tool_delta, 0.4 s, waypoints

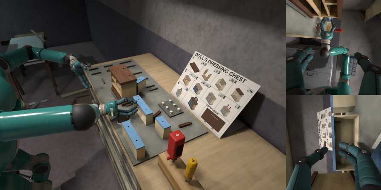R -46 601 708, 98 0 20, 0 100 0, 28, tips 0 -23 146, 12 22 147, -12 21 147. L -318 525 863, 62 11 -78, 7 -99 -8, 110, tips 0 64 146, 12 -63 147, -12 -62 147. Base. Camera 689, 0 60 80, 100 0 0

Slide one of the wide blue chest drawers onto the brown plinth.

R499500533500500500500t500500500i500500500m500500500 L500500500500500500501t500499500i500500500m500500500
